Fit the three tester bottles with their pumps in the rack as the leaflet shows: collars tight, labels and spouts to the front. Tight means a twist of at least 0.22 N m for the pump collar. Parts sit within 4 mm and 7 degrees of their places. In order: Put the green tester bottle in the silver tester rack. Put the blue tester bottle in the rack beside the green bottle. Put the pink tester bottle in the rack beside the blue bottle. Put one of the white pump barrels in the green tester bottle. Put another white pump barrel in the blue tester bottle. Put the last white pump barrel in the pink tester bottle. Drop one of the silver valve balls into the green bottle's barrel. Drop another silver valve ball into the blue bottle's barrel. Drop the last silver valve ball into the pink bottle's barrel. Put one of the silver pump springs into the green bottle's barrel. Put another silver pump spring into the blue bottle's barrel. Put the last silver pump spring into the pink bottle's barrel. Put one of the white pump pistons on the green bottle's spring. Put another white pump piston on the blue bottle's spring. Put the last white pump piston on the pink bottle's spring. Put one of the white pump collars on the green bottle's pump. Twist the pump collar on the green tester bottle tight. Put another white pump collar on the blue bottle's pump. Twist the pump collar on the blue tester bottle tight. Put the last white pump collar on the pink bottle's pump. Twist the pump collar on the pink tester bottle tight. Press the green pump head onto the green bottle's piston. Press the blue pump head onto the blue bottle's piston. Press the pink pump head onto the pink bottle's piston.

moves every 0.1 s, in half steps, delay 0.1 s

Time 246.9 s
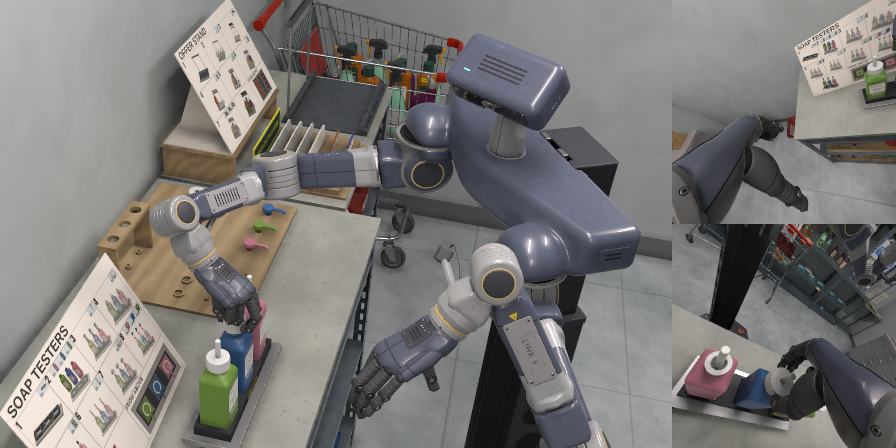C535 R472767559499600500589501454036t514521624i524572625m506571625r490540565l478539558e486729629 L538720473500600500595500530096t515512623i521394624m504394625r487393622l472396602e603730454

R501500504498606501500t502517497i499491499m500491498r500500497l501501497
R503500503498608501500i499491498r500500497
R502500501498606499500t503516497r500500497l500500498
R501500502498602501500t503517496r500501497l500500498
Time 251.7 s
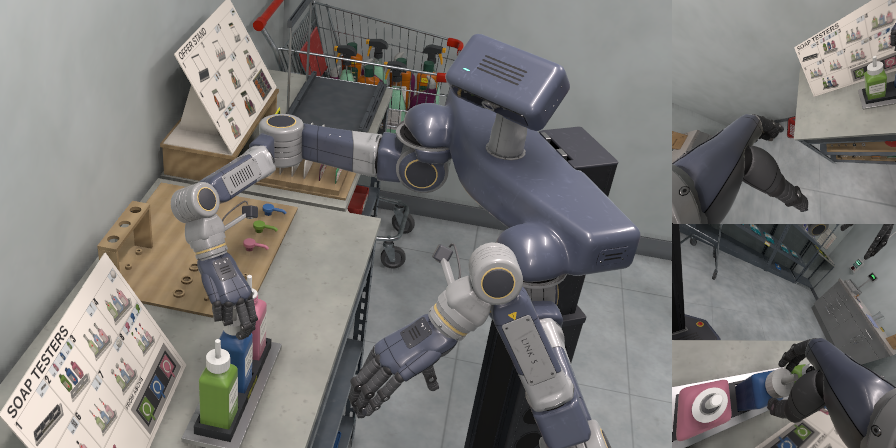C535 R471768559500600499568500427050t515514624i524579625m506579625r490540566l478539560e488719647 L538720473500600500595500530096t515512623i521394624m504394625r487393622l472396602e603730454

R502498501502402501500
R502498501501424502500e498488417
R501498504501452502500
R502500506502480501500
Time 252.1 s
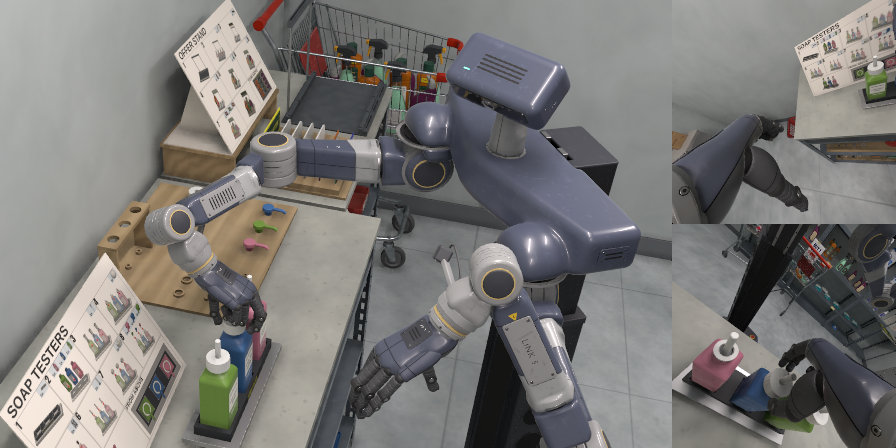C535 R472768559500600499599500485050t515514624i524579625m506579625r490540566l478539560e485718625 L538720473500600500595500530096t515512623i521394624m504394625r487393622l472396602e603729454

hold
hold
hold
R499498504500502500500t500505500i500495500m500495500
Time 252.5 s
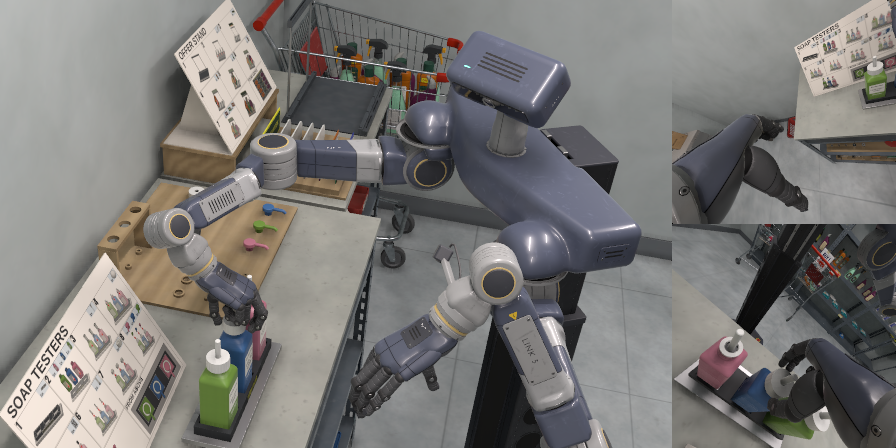C535 R472768560500600500599500489050t515514624i524579625m506579625r490540566l478539560e485717622 L538720473500600500595500530096t515512623i521394624m504394625r487393622l472396602e603729454

R500498506500504500500
R500498506500506500500t500505500i500495500m500495500
R501500504500506500500t500504500i500495500m500495500
R501500504500506500500t500504500i500495500m500495500
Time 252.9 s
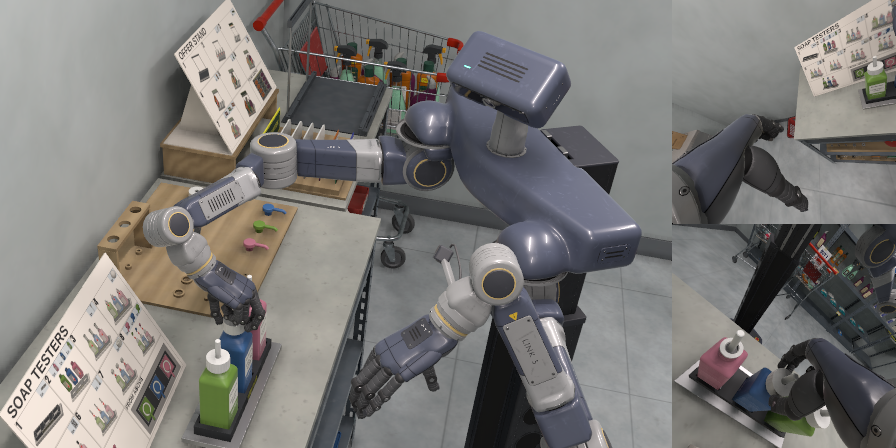C535 R471768560500600500599500486039t515519624i524573625m506574625r490540566l478539560e485717623 L538720473500600500595500530096t515512623i521394624m504394625r487393622l472396602e603729454

R503500503501508502500t500499500i500499500m500495500
R503500503501522502500t500506499i500499499m500498499l501500499
R501500502498542501500t501513497i499496499m500496498r500500497l501500497
R499500504498568501500t502519496i499493499m500494498e504510572
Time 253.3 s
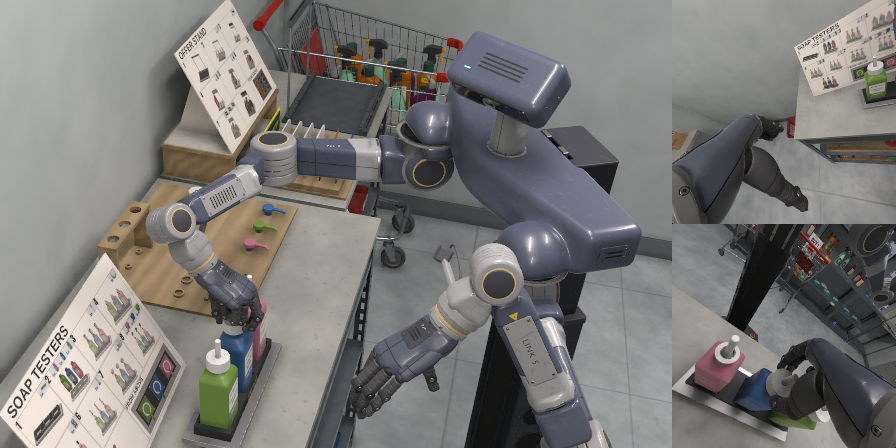C535 R471768560499600501596501472037t514520624i524571625m506572625r490540566l479539559e485718626 L538720473500600500595500530096t515512623i521394624m504394625r487393622l472396602e603729454

R501500504500590500500t502515497r500500497l501500497
R501500504498600501500t502515497i499492499m499492498r500500497l501501497e520508603
R501500504498602501500i499492498
R501500502498602501500r500500497l500500498e527486586
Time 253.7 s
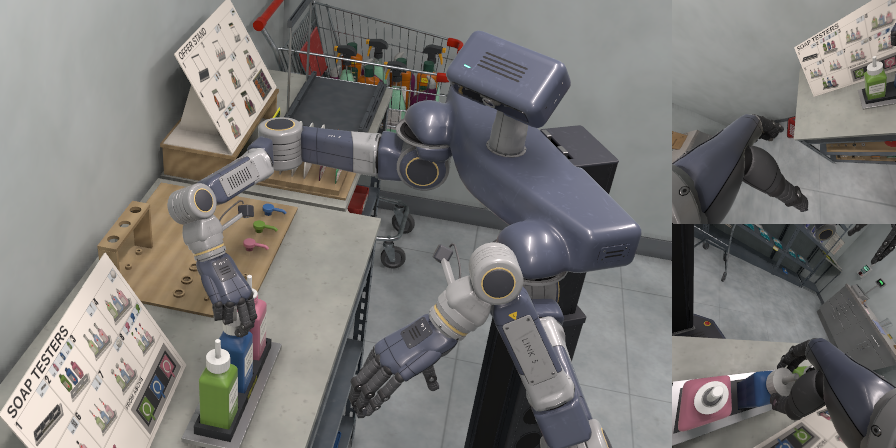C535 R471768560499600501557501418035t515522624i524571625m506572625r490540562l479539555e487720645 L538720473500600500595500530096t515512623i521394624m504394625r487393622l472396602e603729454

R500500500498598501500t503515497r500501497l500500498e524460568
R501498502498586501500e520432546
R501500504498574501500r500501498l500501498
R501500504500570500500
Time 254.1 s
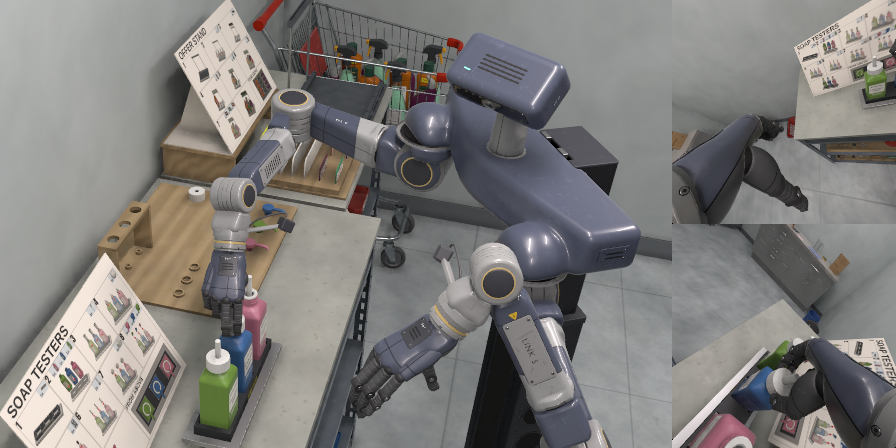C535 R471768560500600500491500400035t515521624i524571625m506571625r490540559l479540553e492711660 L538721473500600500595500530096t515512623i521394624m504394625r487393622l472396602e603730454

R502500501500566500500t501516497r500501498
R502500501500562500500e498452480
R502500501500562500500r500501499l500501499e491480478
R501502502498568501500
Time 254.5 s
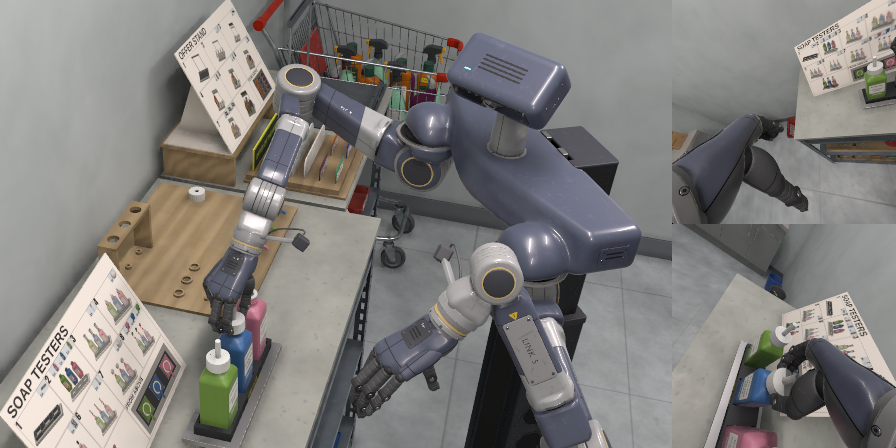C535 R471768560500600501445501416035t515522624i524571625m506571625r490541557l479540552e494697658 L538720473500600500595500530096t515512623i521394624m504394625r487393622l472396602e603729454

R501500502498576501500
R499500502500584500500r499501499e478494433
R499500502500594500500
R501500502500600500500e477502402
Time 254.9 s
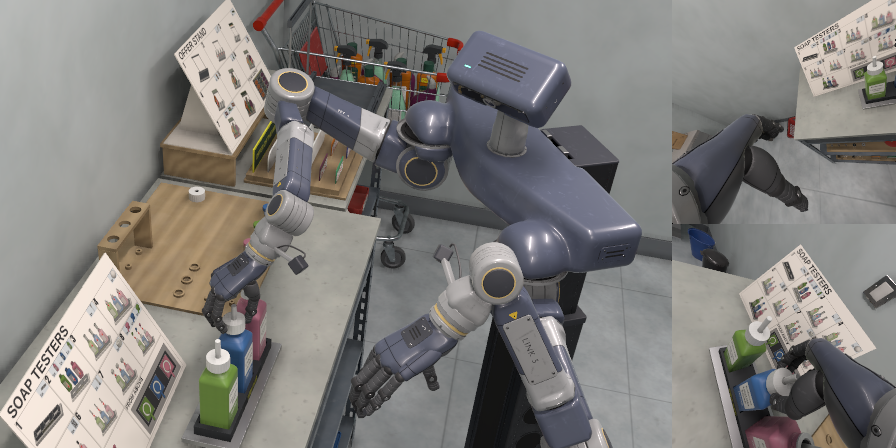C535 R471768560500600500408500462035t515522624i524571625m506571625r490542556l478541551e490695649 L538720473500600500595500530096t515512623i521394624m504394625r487393622l472396602e603729454

R501500502500602500500
R501500504500604500500e488518397
R503502503502604499500
R504502505502602499500e504506409
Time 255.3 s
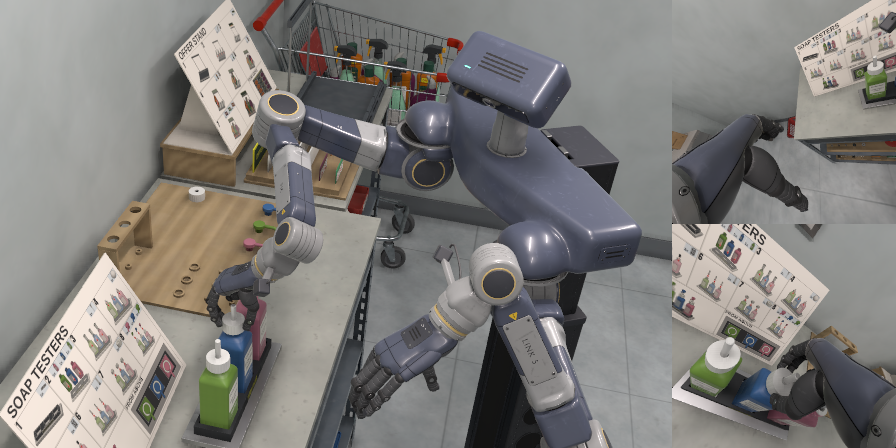C535 R471768560499600499407500538035t515522624i524571625m506572625r490542556l478541551e487698628 L538720473500600500595500530096t515512623i521394624m504394625r487393622l472396602e603729454

R504502505502602499500e518472411
R502500506502598499500e524460420
R503500503499580498500e517482445
R503500503499556498500e509502466
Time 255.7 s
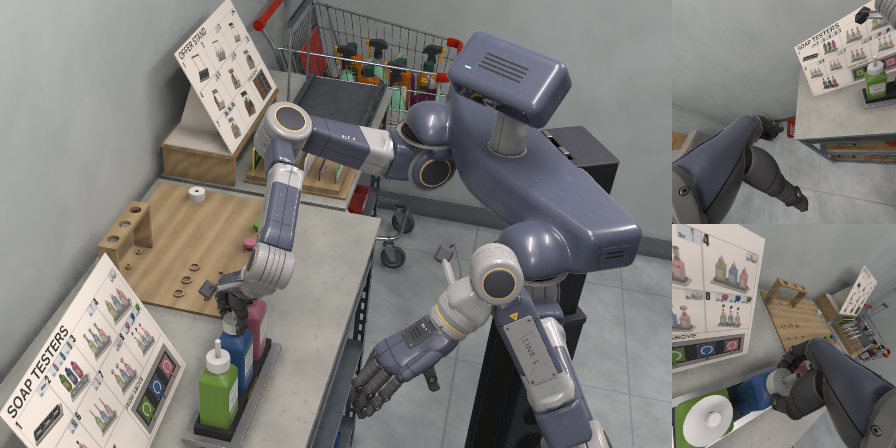C535 R471769560499600500457500590035t515522624i524571625m506572625r490542556l478541551e489694610 L538720473500600500595500530096t515512623i521394624m504394625r487393622l472396602e603729454

R501500504500528500500
hold
hold
hold
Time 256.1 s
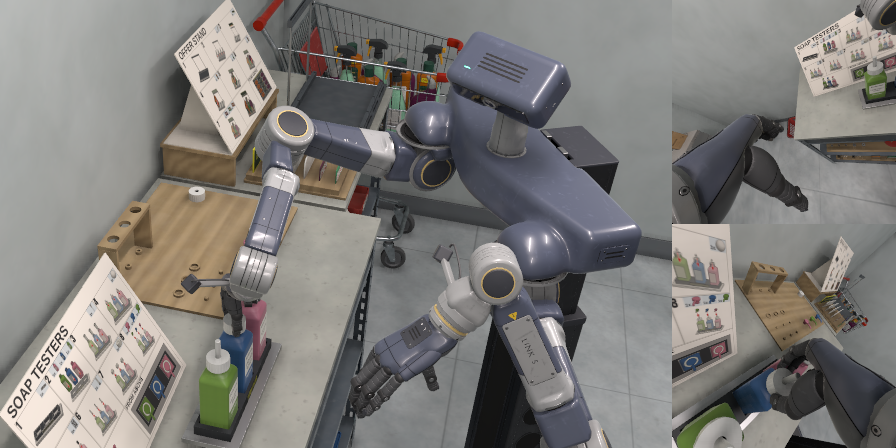C535 R471769560499600500475500597035t515522624i524571625m506572625r490542556l478541551e491694606 L538720473500600500595500530096t515512623i521394624m504394625r487393622l472396602e603729454

R501500504500498500500t502511498i499495499m500495498
R501500504500492500500t500503500i500498500m500498500
R501500502500474500500t500499500i500501500m500501500
R501500502500454500500t500498500i500502500m500503500e502480514
R501500504500426500500t499497500i500504500m500504500
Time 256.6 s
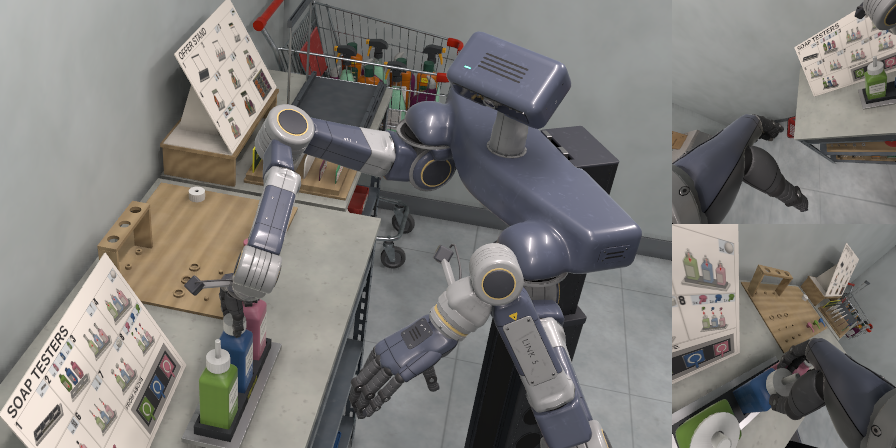C535 R471769560500600500466500594037t515520625i524572625m506572625r490542556l478541551e490693607 L538720473500600500595500530096t515512623i521394624m504394625r487393622l472396602e603729454

R501498504500402500500t499496500i500505500m500505500r500500501e501464552
R501498504500392500500t500496500i500505500m500505500r500498503l501498503e495478574
R501498504500390500500r500498506l501498505
R502500501500390500500m501501500r500499504e493510604
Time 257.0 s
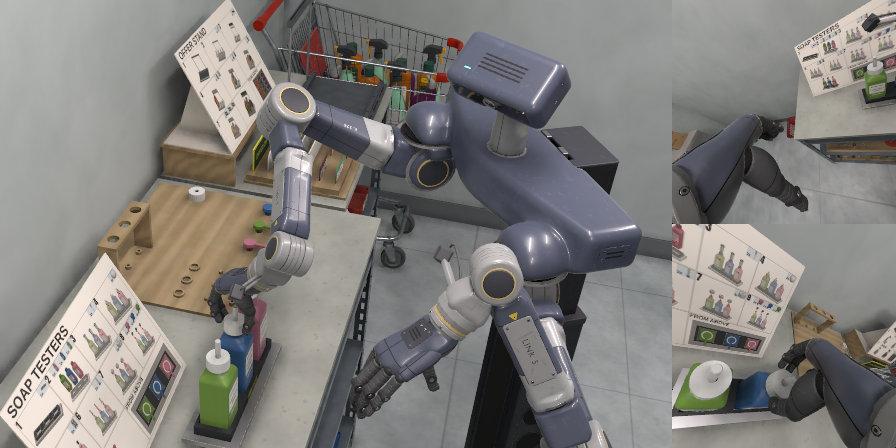C535 R471769560500600500414500551047t515516624i524577625m506578625r490542557l478541552e490687618 L538720473500600501595500530096t515512623i521394624m504394625r487393622l472396602e603729454

R502500499498392501500i500501500r500500503
R501498502498400501500r500500502l500500502
R502498501498410501500
R502498501498420501500r500500502l500500502e512534582
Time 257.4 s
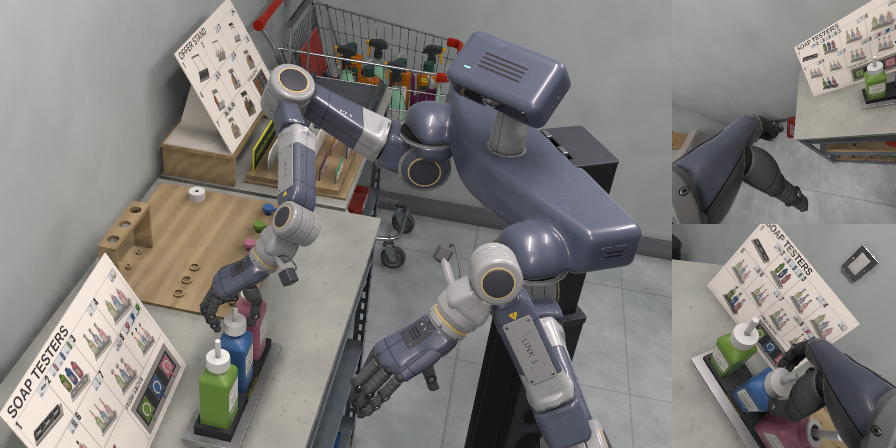C535 R471769560500600501404500472049t515515624i524579625m507579625r490540562l479539556e491688641 L538720473500600500595500530096t515512623i521394624m504394625r487393622l472396602e603729454

R501498502498428499500r500500502
R499500502499434498500r500500502l500500502
R498500501500436500500r500500502
R500498500498436501500l501500501
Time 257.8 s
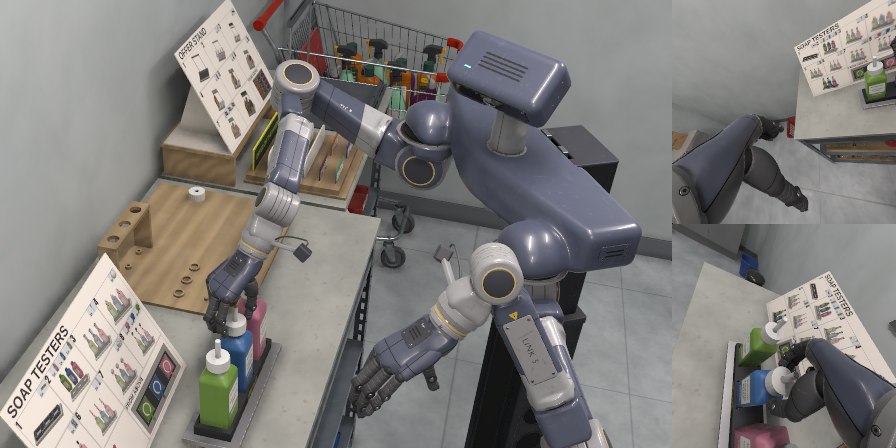C535 R471769560500600501435501424049t515515624i524579625m507579625r490540565l478539559e493693655 L538720473500600500595500530096t515512623i521394624m504394625r487393622l472396602e603729454

R501498502498438501500
R501498504500438500500e495554510
R501500504500434500500
R502500501500424500500e486572481
